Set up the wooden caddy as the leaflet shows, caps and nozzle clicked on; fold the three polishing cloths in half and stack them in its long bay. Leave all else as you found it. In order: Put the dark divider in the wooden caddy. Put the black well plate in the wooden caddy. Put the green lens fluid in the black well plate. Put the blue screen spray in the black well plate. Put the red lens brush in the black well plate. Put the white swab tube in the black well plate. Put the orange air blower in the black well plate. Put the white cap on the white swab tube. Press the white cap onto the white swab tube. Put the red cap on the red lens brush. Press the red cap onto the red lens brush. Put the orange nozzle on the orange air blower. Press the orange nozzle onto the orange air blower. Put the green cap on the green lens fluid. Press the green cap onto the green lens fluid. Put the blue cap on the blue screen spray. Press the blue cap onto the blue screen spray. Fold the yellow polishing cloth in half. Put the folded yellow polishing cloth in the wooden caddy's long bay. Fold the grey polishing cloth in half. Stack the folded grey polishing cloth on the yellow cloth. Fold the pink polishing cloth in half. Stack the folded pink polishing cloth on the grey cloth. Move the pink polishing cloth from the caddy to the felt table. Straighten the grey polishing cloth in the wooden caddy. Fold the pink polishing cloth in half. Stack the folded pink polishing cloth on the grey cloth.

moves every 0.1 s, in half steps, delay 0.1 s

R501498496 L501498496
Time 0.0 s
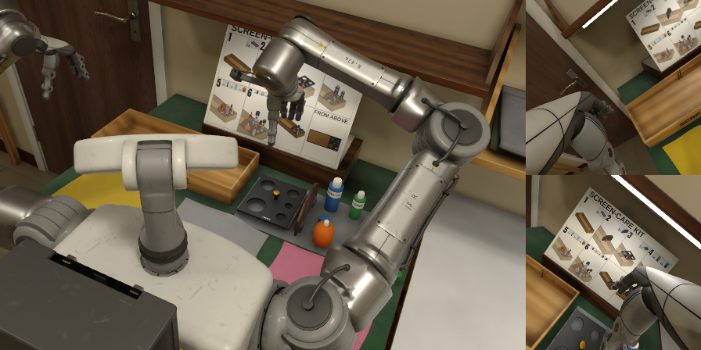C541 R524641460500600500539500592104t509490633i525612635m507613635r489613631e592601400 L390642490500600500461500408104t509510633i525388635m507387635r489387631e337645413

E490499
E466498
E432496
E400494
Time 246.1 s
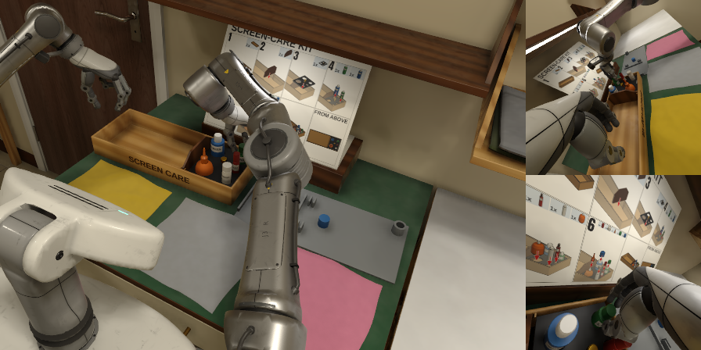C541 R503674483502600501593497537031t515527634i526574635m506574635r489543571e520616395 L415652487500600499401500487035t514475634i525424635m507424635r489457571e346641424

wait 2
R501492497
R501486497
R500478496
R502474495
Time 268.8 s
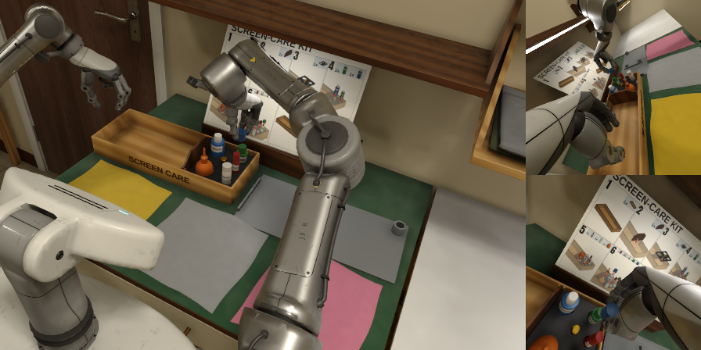C541 R498660482500600499554501584021t516532634i525569635m507569635r489546560e534606390 L415652487500600499401500487035t514475634i525424635m507424635r489457571e345641424

R443500539t497509497
R453506532t497509498
R468514521t497509498
R486520508t497509498
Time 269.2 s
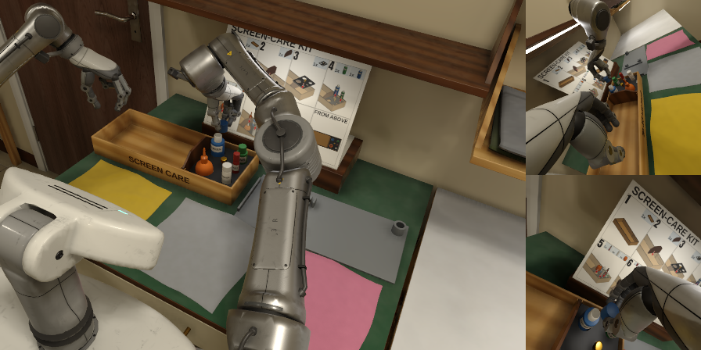C541 R487662490499600499554501584021t515532634i525569635m507569635r489546560e520611394 L415652487500600499401500487035t514475634i525424635m507424635r489457571e345641424

R498520501t497510497i500495498m500495498
R503512497t497510497
Rt497510497
Rt497510497
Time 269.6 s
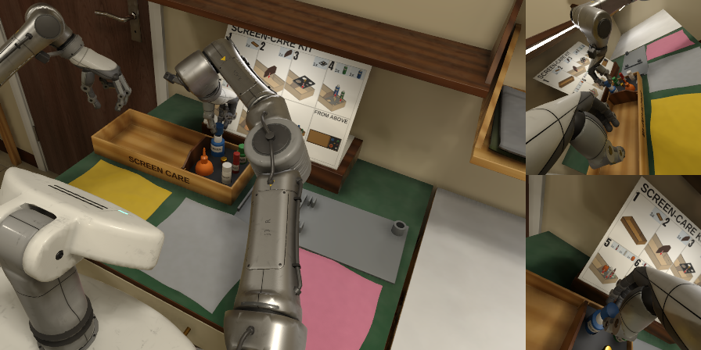C541 R486665491499600500554500584021t515532634i526568635m507569635r489546560e519612394 L415652487500600499401500487035t514475634i525424635m507424635r489457571e346641424

Rt497510497
R501498497t497510497
R501500497502500499500t497510497i499496499
R500500496501500497500t497510498
R500500496502500495500t497510498
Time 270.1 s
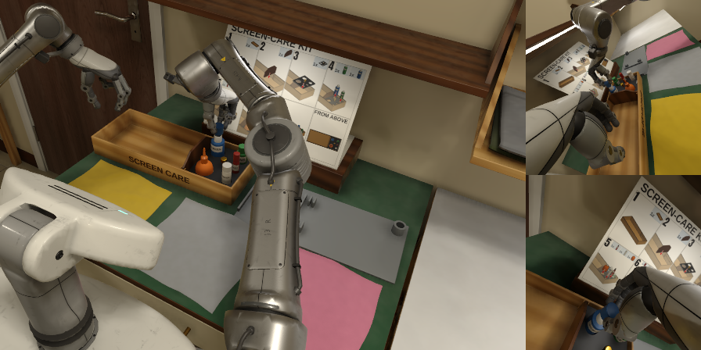C541 R486665491500600500554500584021t516532634i526568635m507569635r489546560e519612394 L415652487500600499401500487035t514475634i525424635m507424635r489457571e345641424

R500502496502500495500t497510498
R500506496t497510497
R500508496501500497500t497510497
R500510496t497510497
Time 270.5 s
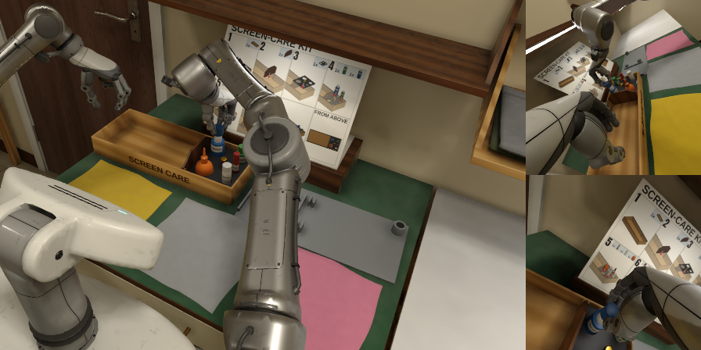C541 R486666491503600501554497584021t515532634i526568635m507569635r489546560e519612395 L415652487500600499401500487035t514475634i525424635m507424635r489457571e345641424

R500510496t497510497
R503508497t497510497
R503504497t496510497
Rt496510497
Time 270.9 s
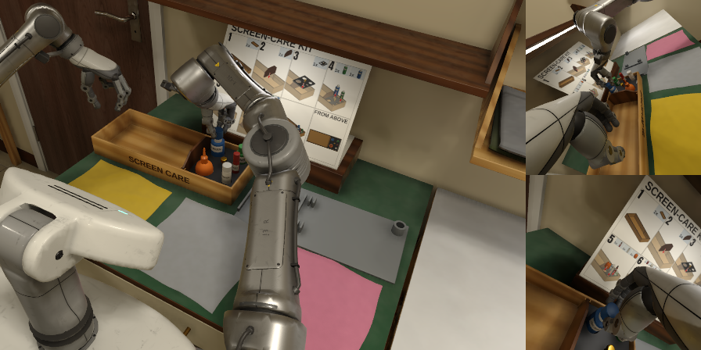C541 R486669491504600501554497584021t515532634i526568635m507569635r489546560e519613395 L415652487500600499401500487035t514475634i525424635m507424635r489457571e345641424

Rt496510497
Rt496510497
Rt496510497
R501498497t496510497
R501500497t496510497
R500504496t496510497
R500508496t496510497
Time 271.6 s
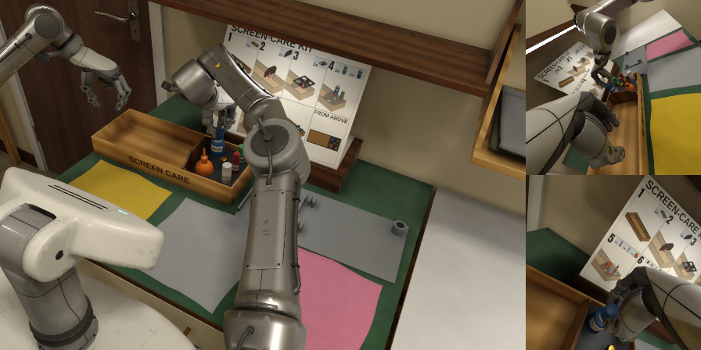C541 R486669491504600501554497584021t516532634i526568635m507569635r489546560e519614395 L415652487500600499401500487035t514475634i525424635m507424635r489457571e345641424

R501508497t496510497
R501506497t496510497
R501504497t496510497
Rt496510497
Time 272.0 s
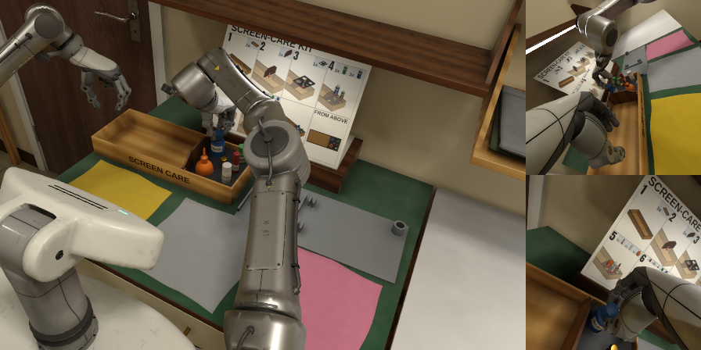C541 R486671491504600501554497584021t516532634i526568635m507569635r489546560e519614395 L415652487500600499401500487035t514475634i525424635m507424635r489457571e345641424

Rt496510498
Rt496510498
Rt496510497
Rt497507498i500497499m500496499
Rt499502500i500499500m500499500
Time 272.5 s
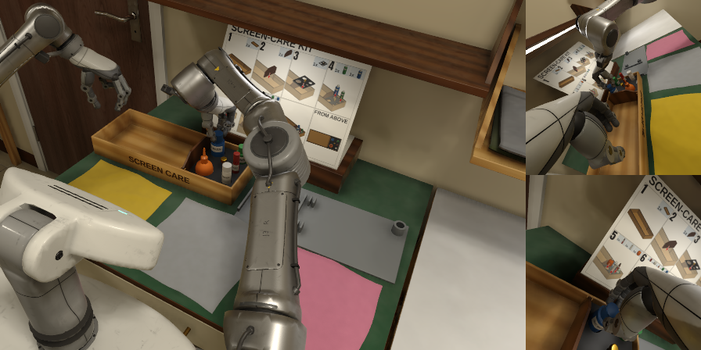C541 R486671491504600501554497584021t515532634i526568635m507569635r489546560e519614395 L415652487500600499401500487035t514475634i525424635m507424635r489457571e346641424

Rt500499500i500501500m500501500
hold
Rt500499500i500501500m500501500
Ri500501500m500501500
Rt500497500i500503500m500503500
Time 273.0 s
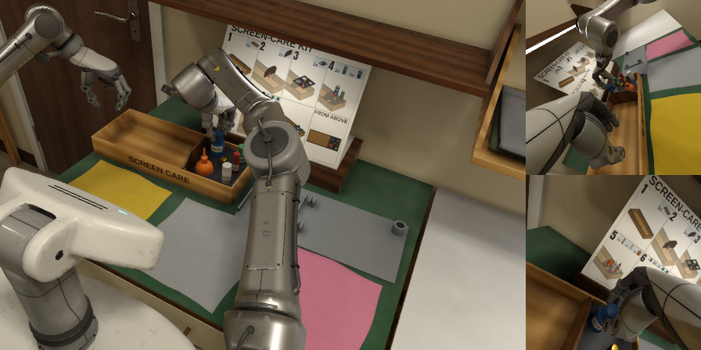C541 R486672491504600501554497584024t515530634i526569635m507571635r489546560e519615395 L415652487500600499401500487035t514475634i525424635m507424635r489457571e346641424

Rt499495500i500507500m500506500r500499503
Rm500506500r500498506
Ri500505500r500497507
Rt500498500r500498507
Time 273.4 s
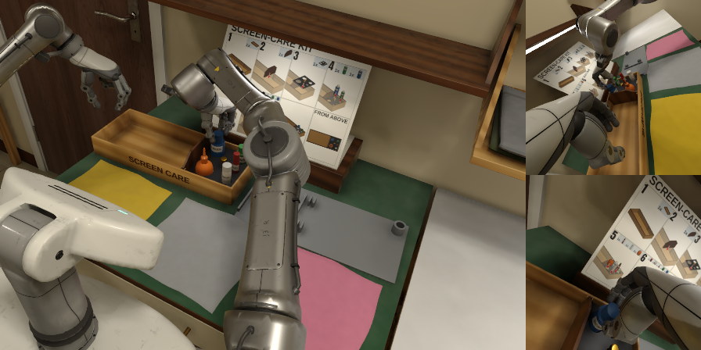C541 R486672491504600501554497584034t514526634i526575635m507576635r489545563e519615395 L415652487500600499401500487035t514475634i525424635m507424635r489457571e345641424

Rr500499505
hold
hold
R502492495r500500501
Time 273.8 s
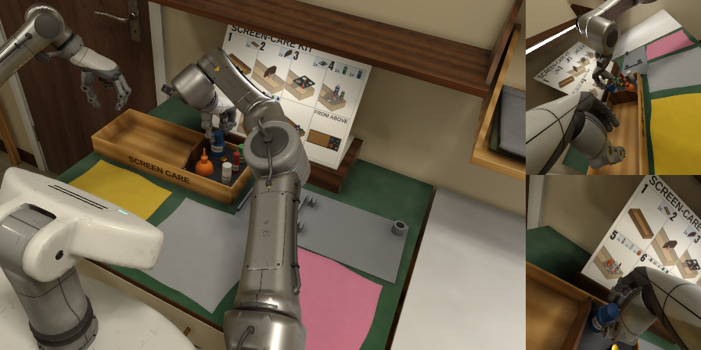C541 R486672491504600501554497584037t514524634i526577635m507577635r489543570e519615395 L415652487500600499401500487035t514475634i525424635m507424635r489457571e345641424

R502484495
R501476497
R501472497
R500478496
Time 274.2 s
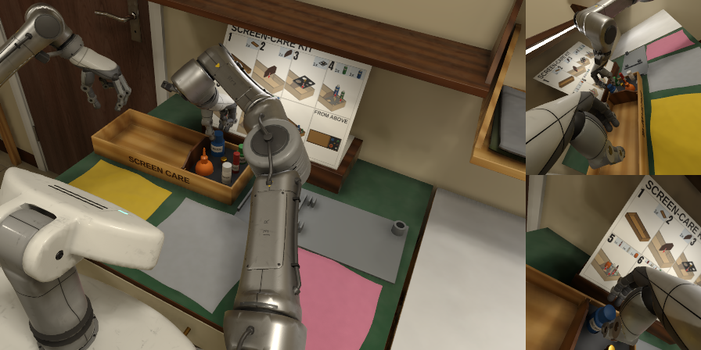C541 R486667491504600501554497584038t514524634i526577635m507577635r489543571e519613395 L415652487500600499401500487035t514475634i525424635m507424635r489457571e345641424

R501486497
R501492497
hold
hold
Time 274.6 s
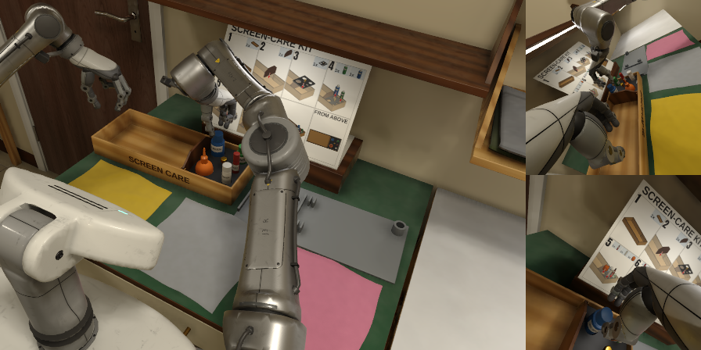C541 R486666491504600501554497584038t514524634i526577635m507577635r489543571e518612394 L415652487500600499401500487035t514475634i525424635m507424635r489457571e345641424

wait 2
Rt500501500m500499500
Rt501505500i500496500m500495500
hold
Rt501504500m500495500
Rt501503500i500497500m500495500
Rt500503500i500497500m500495500
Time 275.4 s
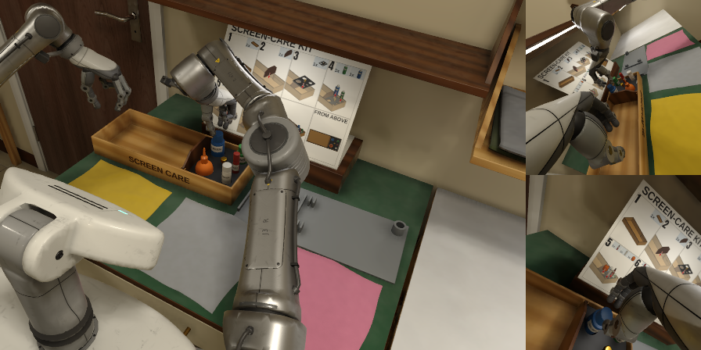C541 R486666491504600501554497584028t515529634i526574635m507572635r489543571e518612394 L415652487500600499401500487035t514475634i525424635m507424635r489457571e345641424

Rt501503500i500496500m500495500
Rt501503500i500496500m500495500
Rt501503500m500495500
Rt501503500i500496500m500495500
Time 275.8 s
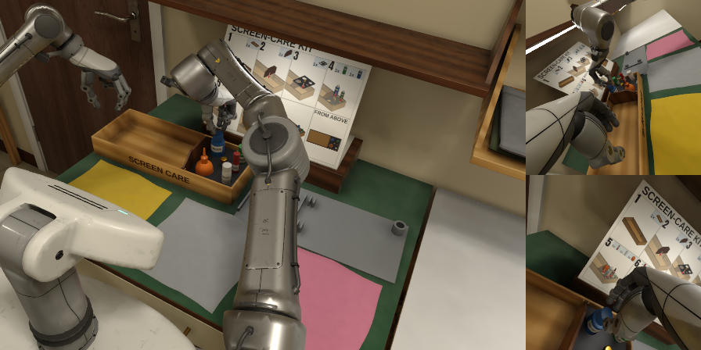C541 R486666491504600501554497584019t516532634i526569635m507565635r489543571e518612394 L415652487500600499401500487035t514475634i525424635m507424635r489457571e345641424

Rt501503500i500496500m500495500
Rt501504500m500495500
Ri500496500m500495500
Rt501504500i500496500m500495500
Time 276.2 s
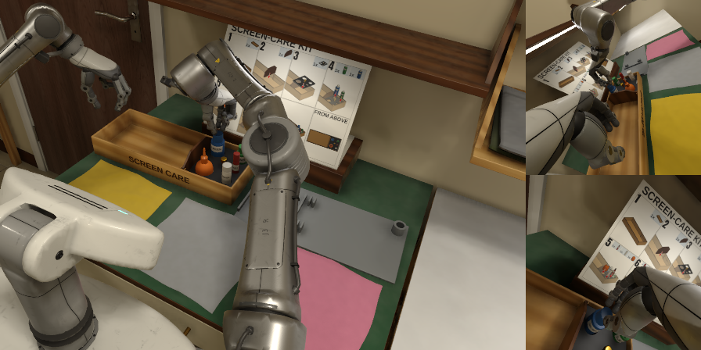C541 R486666491504600501554497584009t516536634i526565635m507559635r489543571e518612394 L415652487500600499401500487035t514475634i525424635m507424635r489457571e345641424

Rt501503500i500496500
Rt501504500i500496500
Ri500496500
Rt501503500i499496500
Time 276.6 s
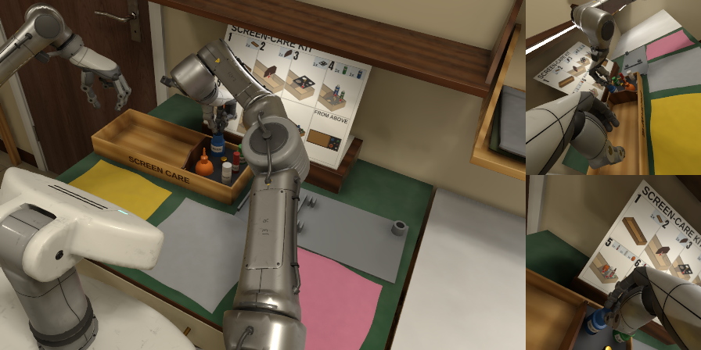C541 R486666491504600501554497584001t517541634i526560635m507555635r489543571e518612394 L415652487500600499401500487035t514475634i525424635m507424635r489457571e345641424

Rt501503500i499496500
Rt500503500
Rt500503500i500498500
Rt500502499m499498499
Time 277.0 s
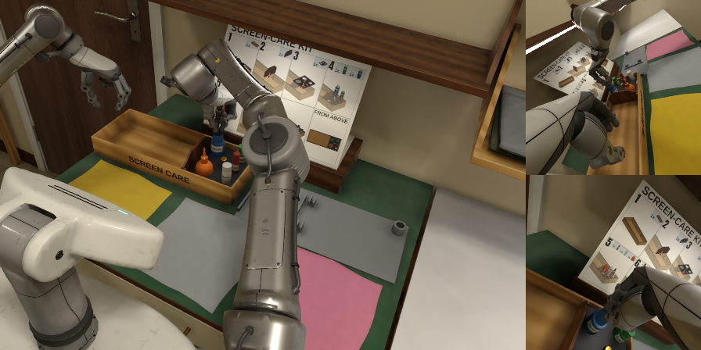C541 R486666491504600501554497584000t517543634i525556636m507555635r489543571e518612394 L415652487500600499401500487035t514475634i525424635m507424635r489457571e345641424

Rt501511496i499494498m499494497r500501498
Rt502521491i497489495m499490494r500500497
R502500495t502522490i497488495m499490494r500500497
R502502495t501513495i498493497m499495497r500500497
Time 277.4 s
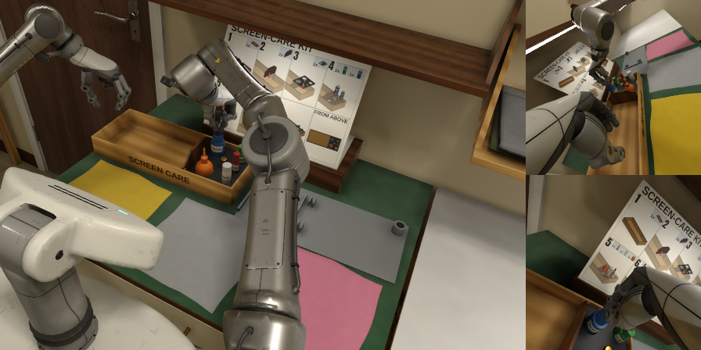C541 R486666491504600501554497584000t518547633i526555635m507552634r489543568e518612394 L415652487500600499401500487035t514475634i525424635m507424635r489457571e345641424

R504504494t500503499i499497499m499500500r500500497
R502506495t500499500i499499500m500501501r500500497
R502508495m500501501r500501497
R500510496
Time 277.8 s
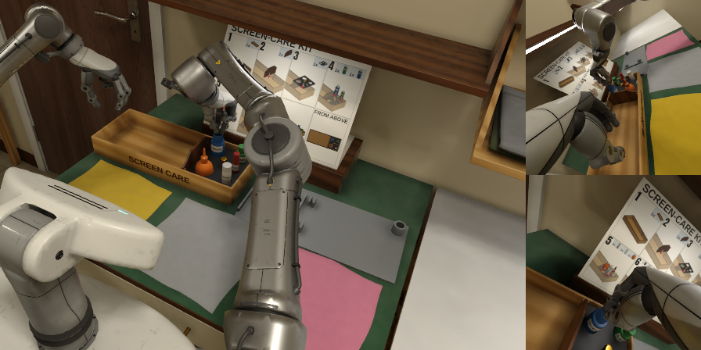C541 R486667490504600502554497584000t518545633i526555636m506553635r489544565e519612394 L415652487500600499401500487035t514475634i525424635m507424635r489457571e345641424

R501514497t502511496i498494497m500495497r500501500
R501518497t504521491i497489495m499491495r500501500
R501522497t503526489i496487494m499489494r500501498
R501522497t502524489
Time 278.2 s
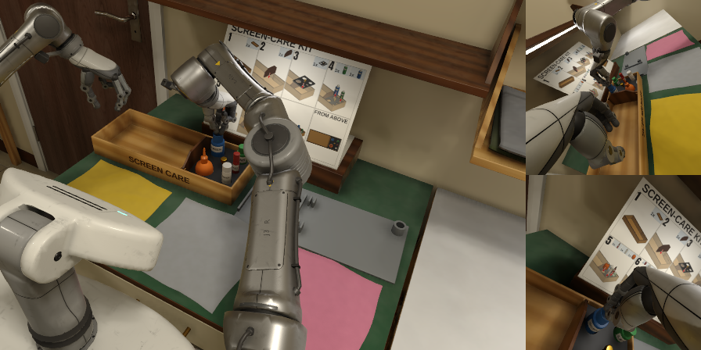C541 R486667490503600502554496584000t518548632i526555635m505549632r489545564e519612394 L415652487500600499401500487035t514475634i525424635m507424635r489457571e346641424

R500524496497500499500t502522490r500501497
Rt502522490m500495497
Rt502522490
Rt502522489
Rt502522489m500496497
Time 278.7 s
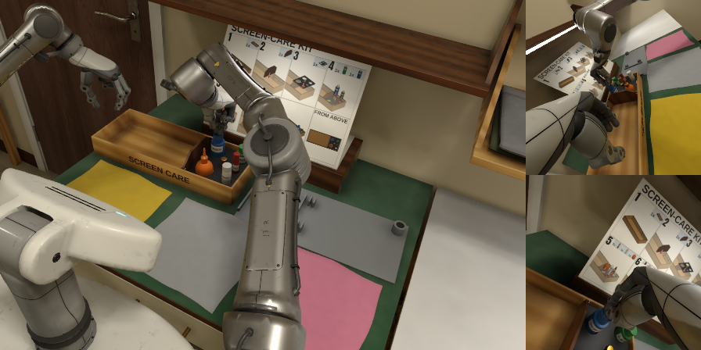C541 R486667490504600503554496584000t518549633i524556636m505546631r489546561e519613395 L415652487500600499401500487035t514475634i525424635m507424635r489457571e346641424

Rt502522489
Rt502522489
R503520497t502522489
R503514497t502522490
R503506497t502522490
R503498497t502522490
R503494497t504518491i498487494m500498498r500501498
R502492495t502509495i499491496m500502501
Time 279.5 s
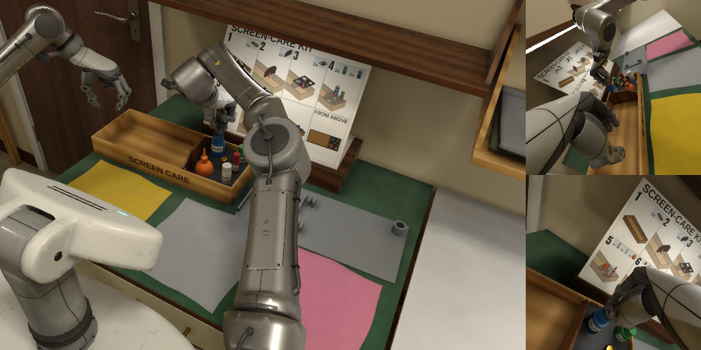C541 R486667490504600502554496584000t518549633i525557636m505546631r489546561e519612394 L415652487500600499401500487035t514475634i525424635m507424635r489457571e346641424

R499492494t500499499i500495498m501506503r500501498
Rt499495501i499498500m501506504r499500500
Ri500498500r500499503
Rm500505503r500498504
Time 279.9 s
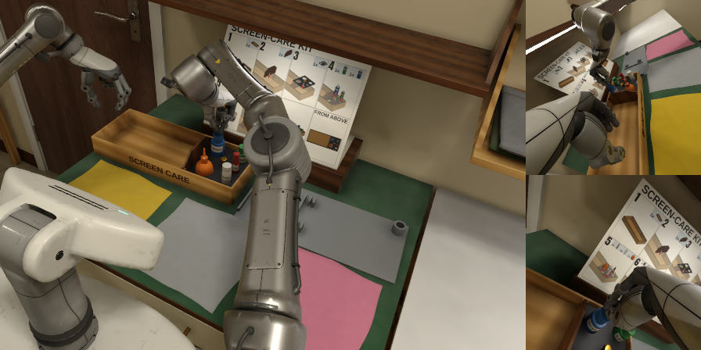C541 R486666490504600501554497584000t518548632i526557636m506548632r489547559e519612394 L415652487500600499401500487035t514475634i525424635m507424635r489457571e346641424

Rt499497500r500498504
Rt498491501i500504500m500512503r500499504
Rt497481501i501515501m501523504r500499506
Rt496475501i500521500m500528503r500498507
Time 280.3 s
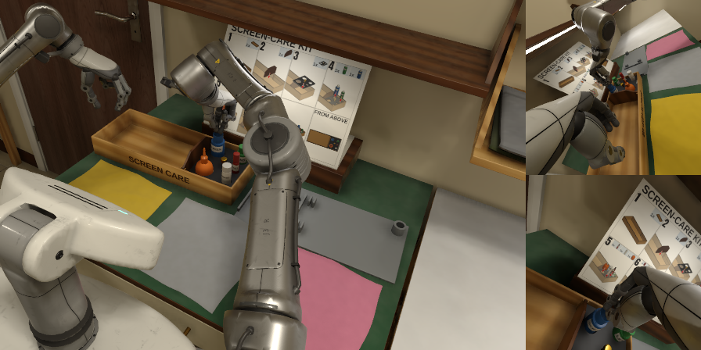C541 R486666490504600501554497584000t517543632i527558636m506555634r489545564e519612394 L415652487500600499401500487035t514475634i525424635m507424635r489457571e346641424

Ri500518500m500520501r500499506
Rt498490500i499510499
hold
Rt500499501
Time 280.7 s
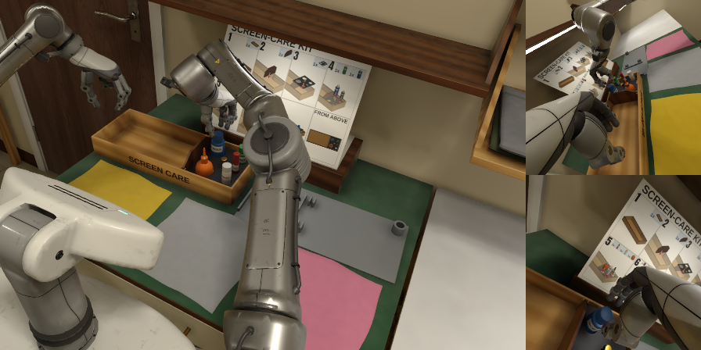C541 R486666490504600501554497584041t514522633i527579636m506579636r489544571e519612394 L415652487500600499401500487035t514475634i525424635m507424635r489457571e345641424

Rt500501501i499500500
hold
Rm501499499
Rt500501500i500499499
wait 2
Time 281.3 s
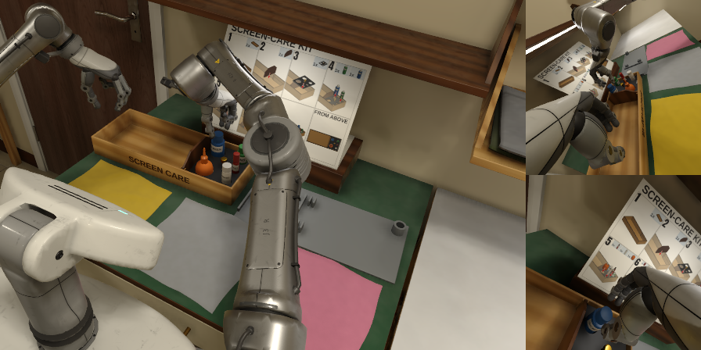C541 R486666490504600501554497584040t514522634i526578635m507578635r489544571e519612394 L415652487500600499401500487035t514475634i525424635m507424635r489457571e345641424

R501504497
R501510497
R503520497
R503524497
R501518497
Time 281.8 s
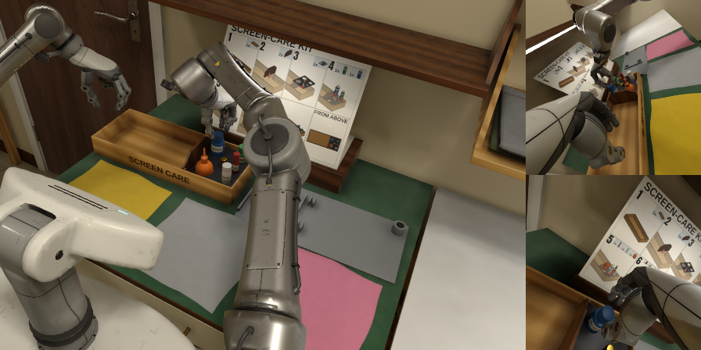C541 R486669490504600501554497584040t514522634i526578635m507578635r489544571e519614395 L415652487500600499401500487035t514475634i525424635m507424635r489457571e345641424

R501510497
hold
hold
R501498497
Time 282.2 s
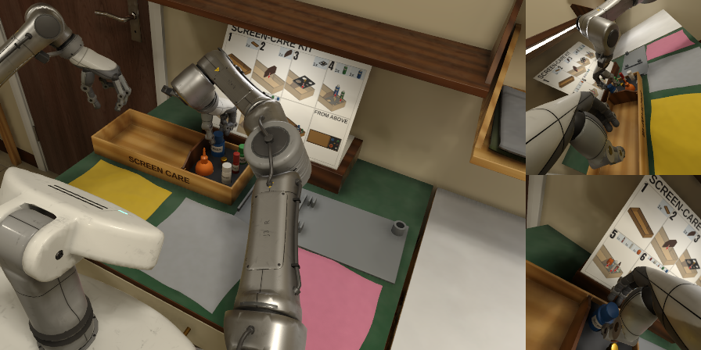C541 R486672490504600501554497584040t514522634i526578635m507578635r489544571e519614395 L415652487500600499401500487035t514475634i525424635m507424635r489457571e345641424

hold
Rt500501500m500499500
Rt501505500i500496500m500496500
hold
Rt501504500i500496500m500496500
Rt501504500i500496500m500496500
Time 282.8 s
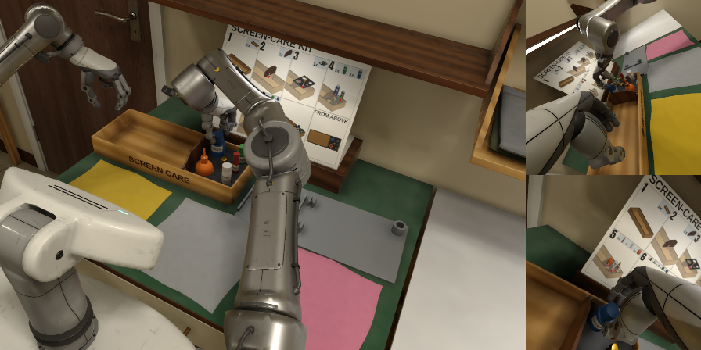C541 R486672490504600501554497584032t515526634i526575635m507575635r489544571e519614395 L415652487500600499401500487035t514475634i525424635m507424635r489457571e345641424

Rm500496500
Rt501504500i500496500m500496500
Rt501504500i500496500m500496500
Ri500496500m500496500
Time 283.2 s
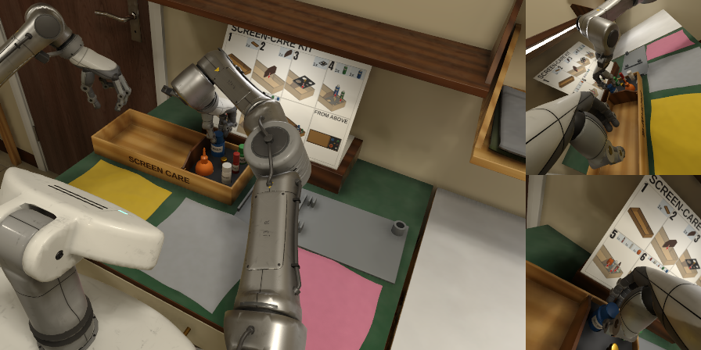C541 R486672490504600501554497584024t515530634i526571635m507570635r489544571e519614395 L415652487500600499401500487035t514475634i525424635m507424635r489457571e345641424

Rt500499500i500496500m500501500
Rt500503499i499500500m500499499
Rt501508498i499499499m500497499r500500498
Rt501510498i499498499r500500497
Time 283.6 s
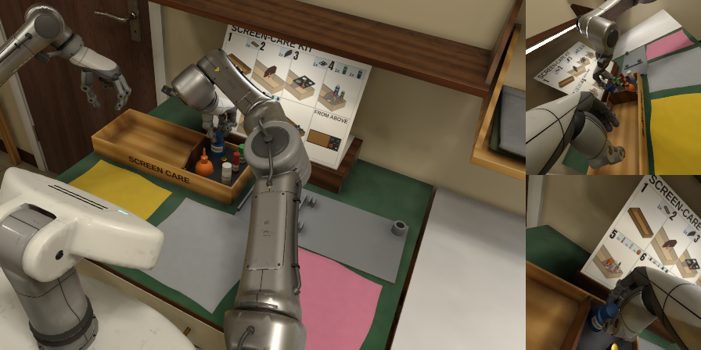C541 R486672490504600501554497584023t515530634i526569635m507570635r489544571e519614395 L415652487500600499401500487035t514475634i525424635m507424635r489457571e345641424

Rt500507498r500500497
Rt500507498m499496498r500500497
Rt500507498r500500497
Rt500507498r500500497
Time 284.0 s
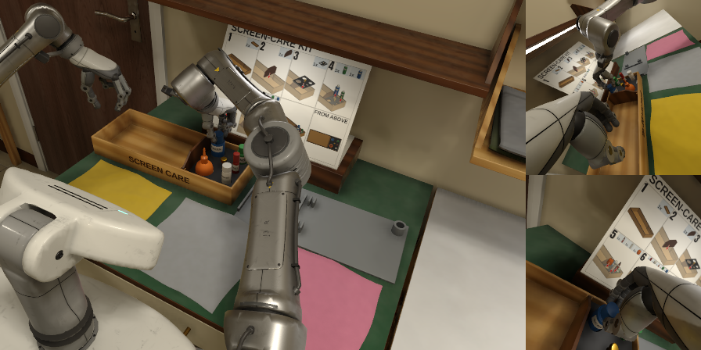C541 R486672490504600501554497584022t515532634i525569635m506569635r489544567e519614395 L415652487500600499401500487035t514475634i525424635m507424635r489457571e345641424

Rt500507499r500501497
R500494496
R502492495t500507498r500501497
R503492497t500507498m500497499r500501497
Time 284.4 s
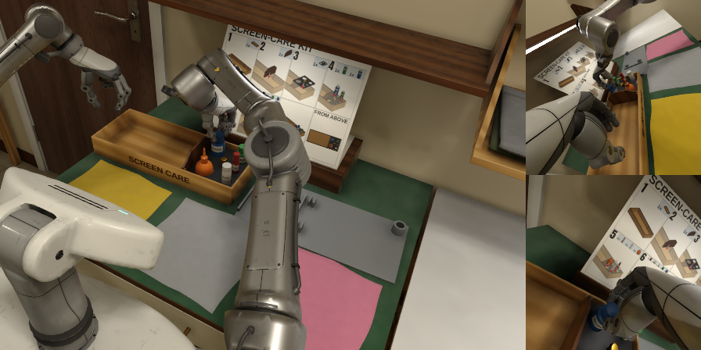C541 R486671490504600501554497584022t515532634i525569635m506569635r489545563e519614395 L415652487500600499401500487035t514475634i525424635m507424635r489457571e345641424

R501492497t500507498
Rt500507498r500501499
Rt499507498
Rt499506499
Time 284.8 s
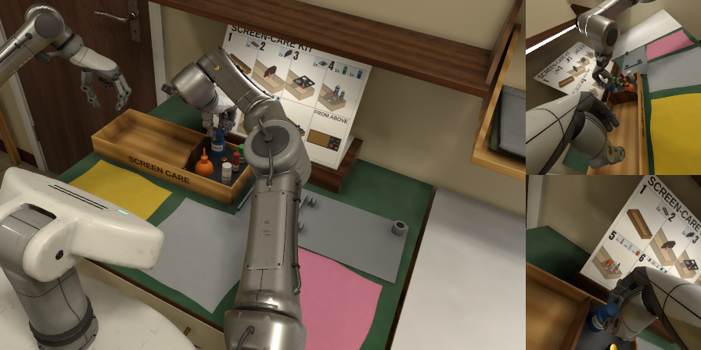C541 R486671490504600501554497584022t515532634i525570635m506569635r489546561e519614395 L415652487500600499401500487035t514475634i525424635m507424635r489457571e345641424

Rt499506499
Rt499507499
Rt499507498i500496499m500496499
R502500495t499507498
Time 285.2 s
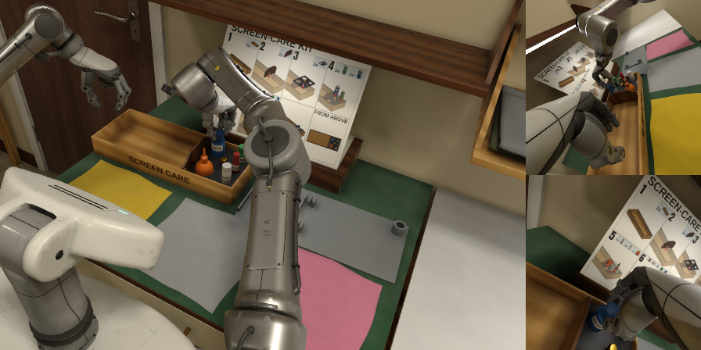C541 R486671490504600501554497584022t515532634i525569635m506569635r489546561e519614395 L415652487500600499401500487035t514475634i525424635m507424635r489457571e345641424

R502504495t499507498
R503504497t499507498
R501502497t499507498
Rt499507498
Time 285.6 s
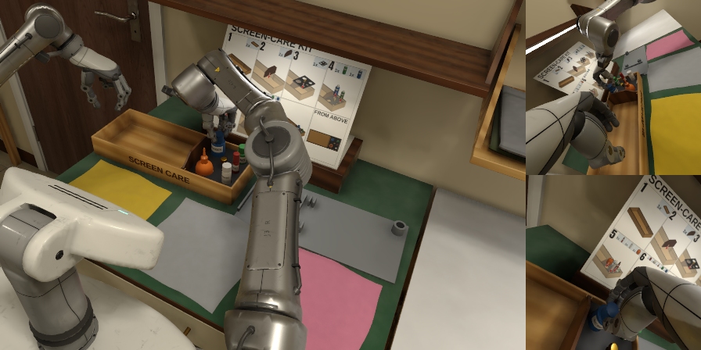C541 R486672490504600501554497584021t515531634i526569635m506569635r489546561e520614395 L415652487500600499401500487035t514475634i525424635m507424635r489457571e345641424

Rt499507499
Rt499507499
Rt499506499i499498500m500497499
Rt500502499i500499500m500499500
Rt500500499i500501500m500501500
Rt500499500
Ri500501500m500501500
Rt500499500i500501500m500501500
Rt500497500i500503500m500503500
Rt499494500i500507500m500507500r500499503
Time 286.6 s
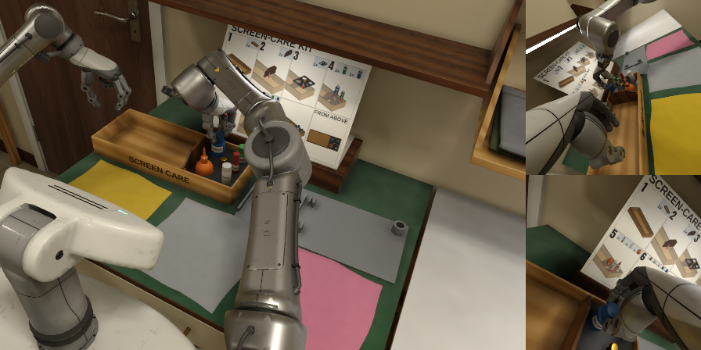C541 R486672490504600501554497584025t515529634i526570635m506571635r489546561e520614395 L415652487500600499401500487035t514475634i525424635m507424635r489457571e345641424

Rt499494500i500507500m500507500r500499506
Ri500505500r500498507
Rr500499506
Ri500501500r500499504
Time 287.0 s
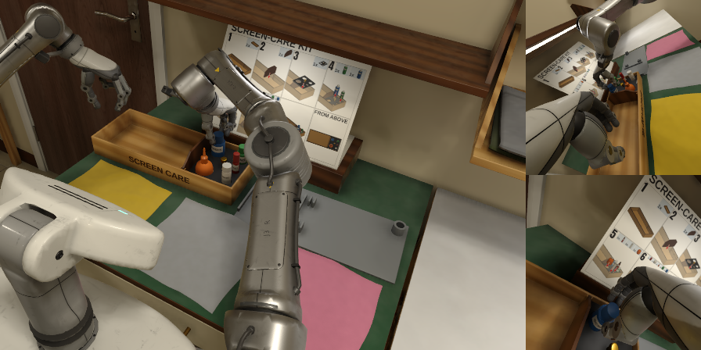C541 R486672490504600501554497584038t514524634i526577635m506578635r489545567e520614395 L415652487500600499401500487035t514475634i525424635m507424635r489457571e345641424

hold
hold
R501486497r500500501
R501474497
